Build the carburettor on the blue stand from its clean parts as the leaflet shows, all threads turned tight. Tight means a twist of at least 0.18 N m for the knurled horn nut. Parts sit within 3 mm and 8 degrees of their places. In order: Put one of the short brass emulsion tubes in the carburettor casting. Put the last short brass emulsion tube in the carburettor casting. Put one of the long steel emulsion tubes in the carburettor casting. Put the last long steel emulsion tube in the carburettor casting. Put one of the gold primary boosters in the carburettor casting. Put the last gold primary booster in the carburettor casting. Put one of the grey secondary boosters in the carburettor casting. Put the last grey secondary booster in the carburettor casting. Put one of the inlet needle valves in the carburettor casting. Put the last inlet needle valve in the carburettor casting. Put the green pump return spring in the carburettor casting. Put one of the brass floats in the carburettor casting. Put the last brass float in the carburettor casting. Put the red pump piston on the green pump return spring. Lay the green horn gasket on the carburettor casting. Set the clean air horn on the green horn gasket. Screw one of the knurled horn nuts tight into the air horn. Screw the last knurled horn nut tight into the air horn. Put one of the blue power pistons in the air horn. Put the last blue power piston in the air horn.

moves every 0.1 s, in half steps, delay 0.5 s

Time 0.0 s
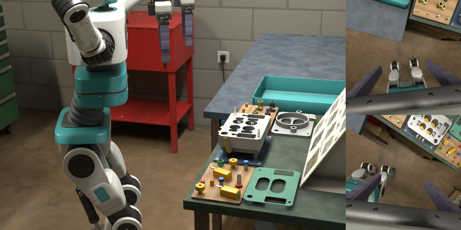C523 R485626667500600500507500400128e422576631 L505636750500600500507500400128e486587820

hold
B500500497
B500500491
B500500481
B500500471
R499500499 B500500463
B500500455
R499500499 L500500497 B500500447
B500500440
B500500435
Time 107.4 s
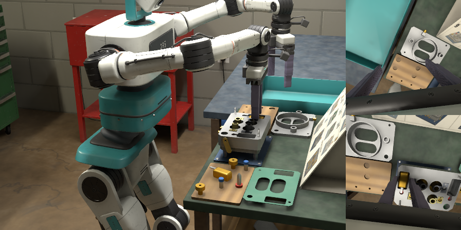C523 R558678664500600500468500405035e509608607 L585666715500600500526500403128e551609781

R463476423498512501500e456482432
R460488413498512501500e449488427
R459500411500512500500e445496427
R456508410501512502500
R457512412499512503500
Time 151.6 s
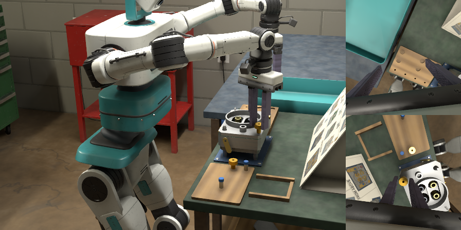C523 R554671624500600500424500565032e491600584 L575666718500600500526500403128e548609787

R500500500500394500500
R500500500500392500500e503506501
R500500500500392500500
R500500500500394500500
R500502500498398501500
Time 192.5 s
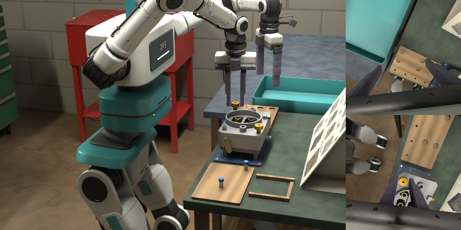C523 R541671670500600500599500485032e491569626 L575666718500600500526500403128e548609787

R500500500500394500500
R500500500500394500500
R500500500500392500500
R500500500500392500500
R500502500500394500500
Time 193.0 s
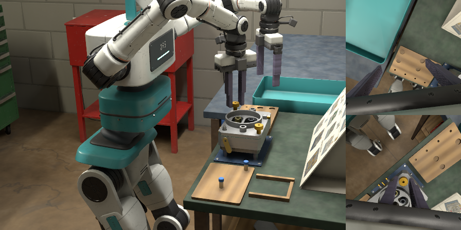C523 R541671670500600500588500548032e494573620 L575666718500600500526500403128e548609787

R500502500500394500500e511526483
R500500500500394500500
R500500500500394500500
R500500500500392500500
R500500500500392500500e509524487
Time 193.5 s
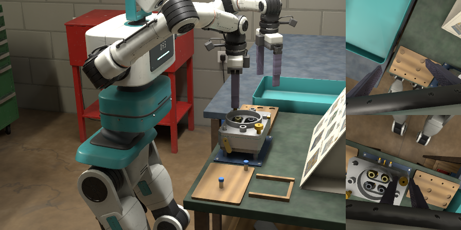C523 R541671670500600500503500600032e498581612 L575666718500600500526500403128e548609787

R500500500500394500500
R501500502500394500500
R500502500500392500500
R500500500500392500500
R500500500500394500500e506520495
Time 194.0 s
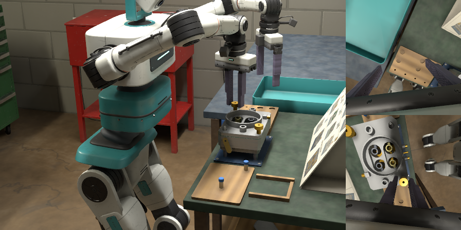C523 R541671670500600500416500554032e501589607 L575666718500600500526500403128e548609787

R500500500500394500500
R500500500500394500500
R500500500500392500500
R500500500498392501500e504514500
R500500500498394501500
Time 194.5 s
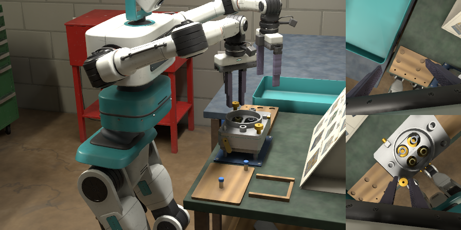C523 R541671670500600500410501456032e504597604 L575666718500600500526500403128e548609787

R500500500500394500500
R500502500500398500500
R500502500500422500500
R501500502500452500500
R500500500500478500500
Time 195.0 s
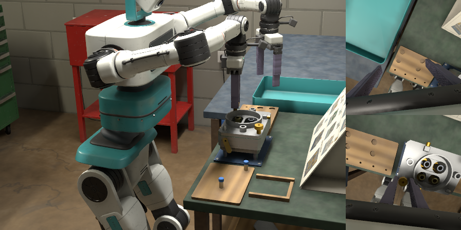C523 R541671670500600500491500400032e505602603 L575666718500600500526500403128e548609787

hold
hold
R500500500500500500468
hold
hold
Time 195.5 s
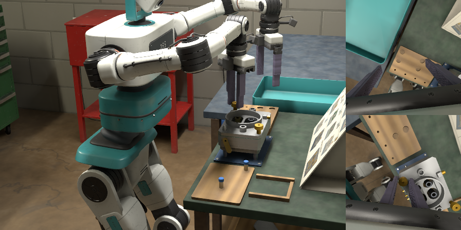C523 R541671670499600500559501419032e507607603 L575666718500600500526500403128e548609787

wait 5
R500500500499544498500
R500500500499588498500e494478501
R500500500500600500500
R500500500500602500500
R500500500500602500500
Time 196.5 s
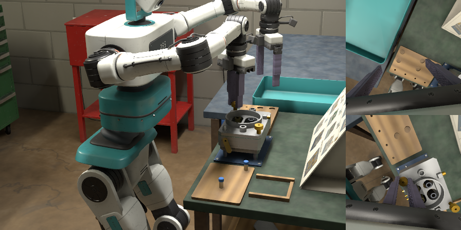C523 R541671670499600500560501420024e507607603 L575666718500600500526500403128e548609787

R500500500500602500500
R500500500500602500500e493476504
R500500500500602500500
R500500500500602500500
R500500500500602500500
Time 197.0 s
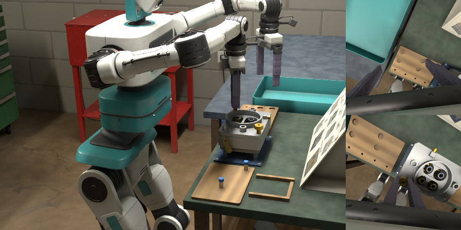C523 R541671670500600500491500400024e505603603 L575666718500600500526500403128e548609787

R500500500500602500500e492474506
R500500500500602500500
R500500500500602500500
R500500500500602500500
R500500500500602500500e488470513
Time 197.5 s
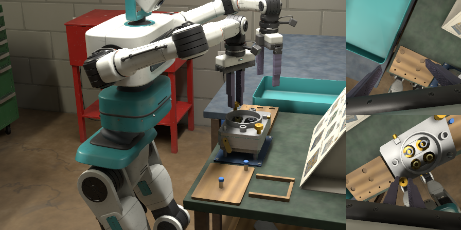C523 R541671670500600500412500452024e504598604 L575666718500600500526500403128e548609787

R502500499500602500500
R502500499500602500500
R502500499500602500500
R502498499500602500500
R502498499499602498500e486468521
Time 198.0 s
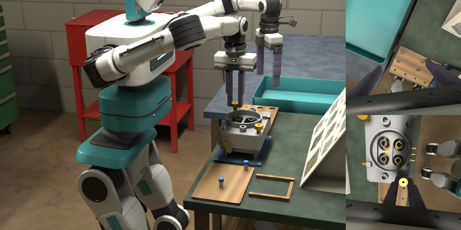C523 R541671670500600500411500546024e502591607 L575666718500600500526500403128e548609787

R500498500499602498500
R500498500499602498500
R500498500500602500500
R500498500500602500500e484468531
R500498500498602501500
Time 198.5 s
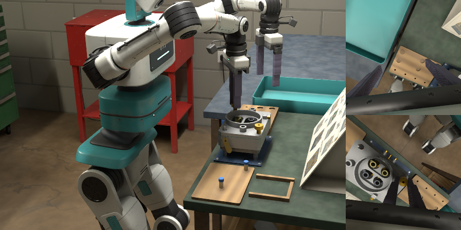C523 R541671670500600500489500599023e499584611 L575666718500600500526500403128e548609787

R500498500498602501500
R500498500500602500500
R500498500500594500510
R500498500498558501509
hold
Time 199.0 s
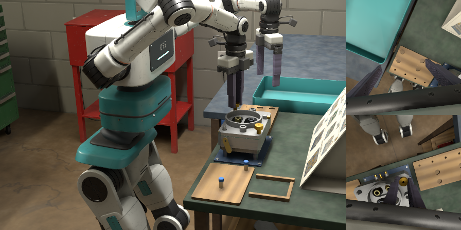C523 R541671670500600500577500564023e495576617 L575666718500600500526500403128e548609787

R500498500500502500500
R500500500500492500500
R500502500500454500500
R500502500500412500500
R499500498500396500500
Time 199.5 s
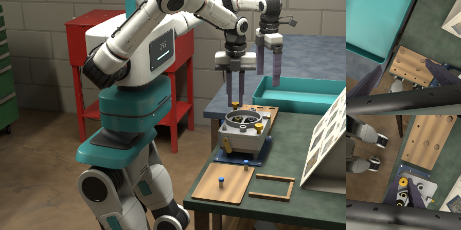C523 R541671670500600500599500486027e491569625 L575666718500600500526500403128e548609787

R499500498500394500500
R500500500500394500500
R500500500500392500500
R500500500500392500500e513526478
R500500500500394500500
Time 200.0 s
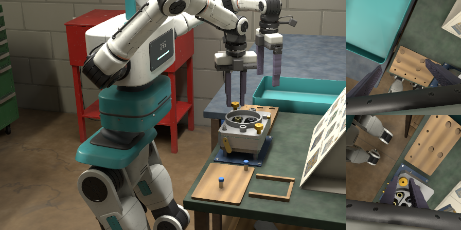C523 R541671670500600500598500520032e493572622 L575666718500600500526500403128e548609787

R500500500500394500500
R500502500500394500500
R500502500500394500500
R500500500500392500500e509524487
R500500500500392500500
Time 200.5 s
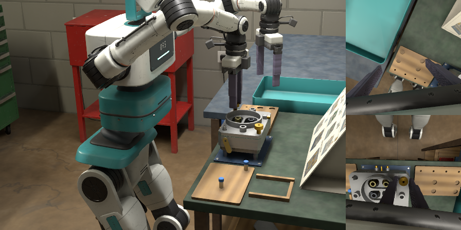C523 R541671670500600500534500594032e497580613 L575666718500600500526500403128e548609787

R500500500500394500500
R500500500500394500500
R500500500500394500500
R500500500500392500500e507522492
R500500500500392500500
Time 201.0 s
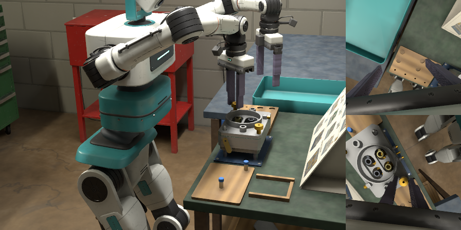C523 R541671670500600500437500577032e501588608 L575666718500600500526500403128e548609787

R500500500500394500500
R498500501500394500500
R500500500500392500500e506518499
R500502500500392500500
R500500500500394500500
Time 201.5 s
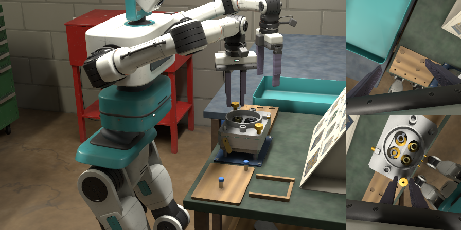C523 R541671670500600500401500486032e503596605 L575666718500600500526500403128e548609787

R498500501498394501500
R500500500499392498500
R501502502500398500500e504514500
R500502500500424500500
R500500500500452500500
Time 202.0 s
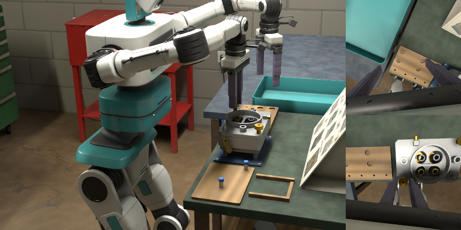C523 R541671670500600501462501408032e505602603 L575666718500600500526500403128e548609787

R500500500500476500500
hold
hold
R500500500500502500468
hold
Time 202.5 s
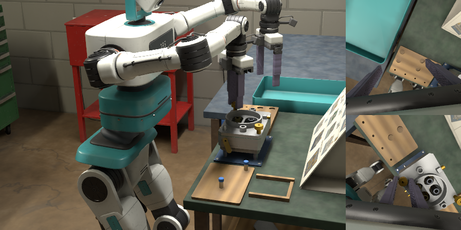C523 R541671670500600500551501414032e506607603 L575666718500600500526500403128e548609787

hold
hold
hold
hold
R500500500500544500500
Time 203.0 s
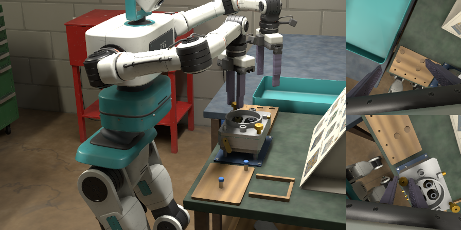C523 R541671670500600501559501420032e507607603 L575666718500600500526500403128e548609787

R500500500498586501500
R500500500498600501500e495478503
R500500500500602500500
R500500500500602500500
R500500500500602500500
R500500500500602500500
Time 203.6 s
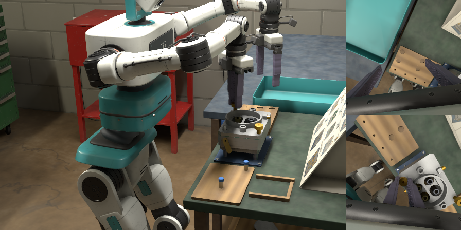C523 R541671670500600501539501408023e506607603 L575666718500600500526500403128e548609787

R500500500500602500500e494476505
R500500500500602500500
R500500500500602500500
R500500500500602500500
R500500500500602500500e491474509
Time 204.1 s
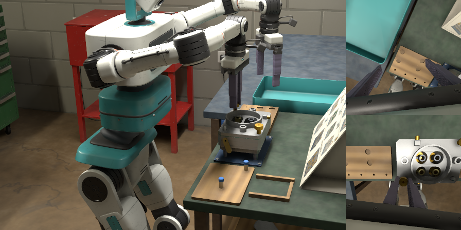C523 R541671670500600501446501416023e505602603 L575666718500600500526500403128e548609787

R500500500500602500500
R500500500500602500500
R500500500500602500500
R502500499500602500500e490472512
R502498499500602500500
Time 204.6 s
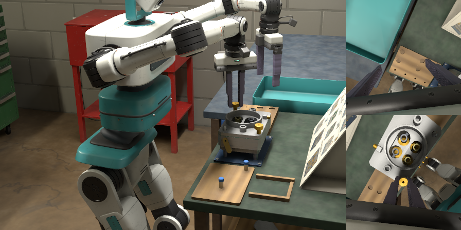C523 R541671670501600500400501498023e503596605 L575666718500600500526500403128e548609787

R502498499500602500500
R502498499500602500500e488470515
R502498499500602500500
R502498499500602500500
R502498499500602500500
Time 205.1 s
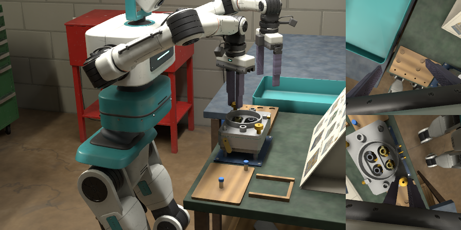C523 R541671670500600500443501582023e501589608 L575666718500600500526500403128e548609787

R502498499500602500500e483468524
R502498499500602500500
R502498499500602500500
R502498499499602498500
R502498499499602498500
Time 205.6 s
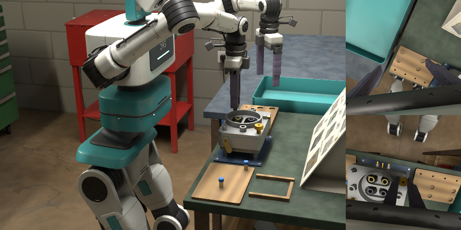C523 R541671670500600500537501593023e498581613 L575666718500600500526500403128e548609787

R502498499500594500510
R502498499500558500509
R502498499497520499500
hold
R497500499500492500500
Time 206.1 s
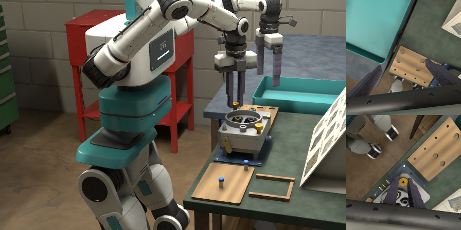C523 R541671670500600500598500521023e494573620 L575666718500600500526500403128e548609787

R497500499500454500500
R500500500500412500500
R500502500500394500500
R500502500500394500500
R498500501500394500500
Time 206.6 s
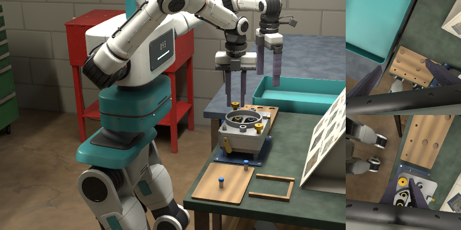C523 R541671670500600499599500486032e492570625 L575666718500600500526500403128e548609787

R500500500500394500500e513528478
R500500500500392500500
R500500500500392500500
R500500500500394500500
R500500500500394500500
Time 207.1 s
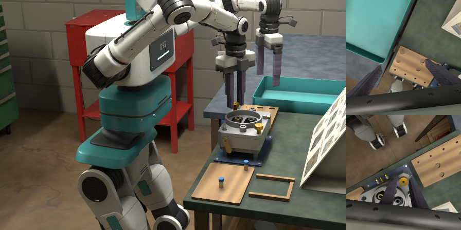C523 R541671670500600500576500565032e495576617 L575666718500600500526500403128e548609787

R500500500500394500500e511524486
R500500500500394500500
R500500500500392500500
R500502500500392500500
R501502502500394500500
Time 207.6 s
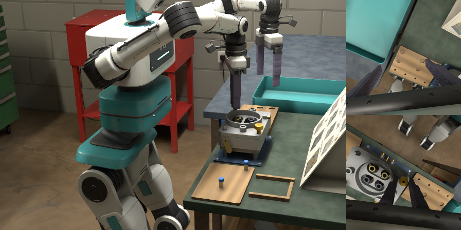C523 R541671670500600500483500599032e499585610 L575666718500600500526500403128e548609787

R500500500500394500500e506518495
R500500500500394500500
R498500501500392500500
R500500500500392500500
R500500500500394500500
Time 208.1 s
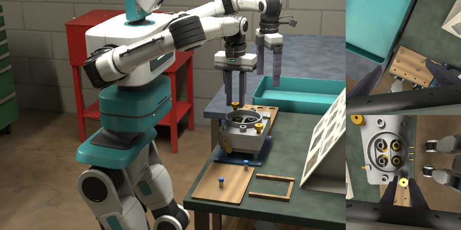C523 R541671670500600500407500536032e502592606 L575666718500600500526500403128e548609787

R500500500500394500500
R500500500500392500500e506518499
R500500500500392500500
R500500500500392500500
R500502500500394500500
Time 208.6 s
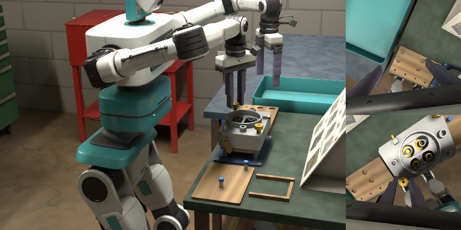C523 R541671670500600501421500439032e504599604 L575666718500600500526500403128e548609787

R500500500499398498500e503510501
R500500500499422498500
R498500501500452500500
R500502500500478500500
hold
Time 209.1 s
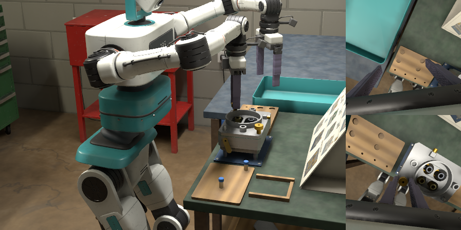C523 R541671670499600501512501401032e506605603 L575666718500600500526500403128e548609787

R500500500
R500500500498500501468
hold
R500500500
hold
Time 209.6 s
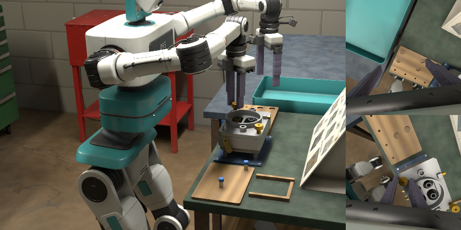C523 R541671670500600500560500420032e506607603 L575666718500600500526500403128e548609787

hold
hold
hold
hold
R500500500500544500500
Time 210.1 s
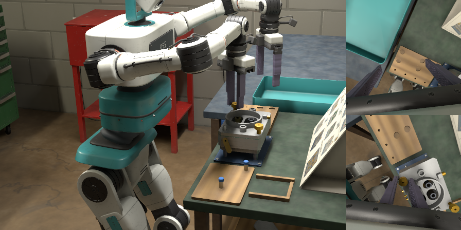C523 R541671670499600500560500420026e507607603 L575666718500600500526500403128e548609787

R500500500500588500500
R500500500500602500500
R500500500500602500500e493478499
R500500500500602500500
R500500500500602500500
R500500500500602500500
R500500500500602500500
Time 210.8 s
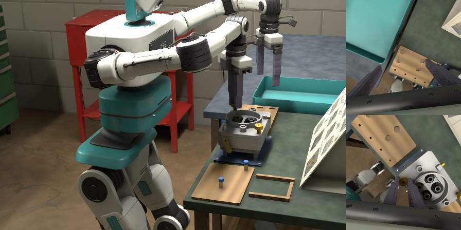C523 R541671670499600500531500405023e506606603 L575666718500600500526500403128e548609787

R502500499500602500500e493476504
R502500499500602500500
R502500499500602500500
R502500499500602500500
R500500500500602500500
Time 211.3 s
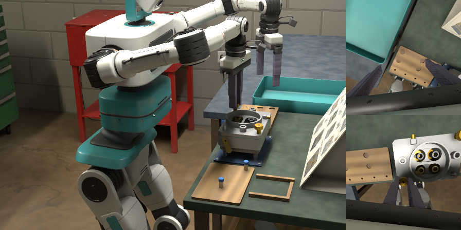C523 R541671670500600500438500422023e505601604 L575666718500600500526500403128e548609787

R502498499500602500500e490470512
R502498499500602500500
R502498499500602500500
R502498499500602500500
R500498500500602500500
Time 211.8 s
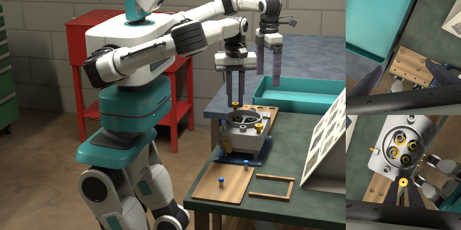C523 R541671670500600501400500508023e503595605 L575666718500600500526500403128e548609787

R500498500500602500500e489470517
R500498500500602500500
R500498500500602500500
R500498500500602500500
R500498500500602500500e486468525
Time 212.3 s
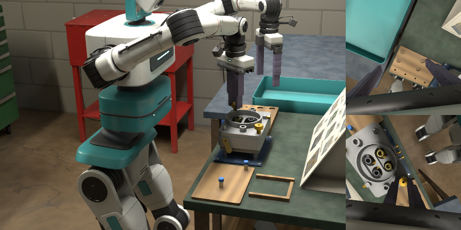C523 R541672670501600500451500587023e501588608 L575666718500600500526500403128e548609787

R500498500500602500500
R500498500500602500500
R500498500500602500500
R500498500500602500500
R500498500500594500510
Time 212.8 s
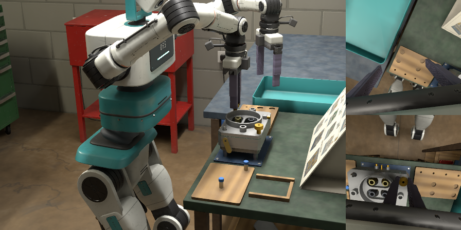C523 R541672670500600500546500589023e498581613 L575666718500600500526500403128e548609787

R500498500500558500509
R500498500500520500500
hold
R499500498500492500500
R500500500500456500500
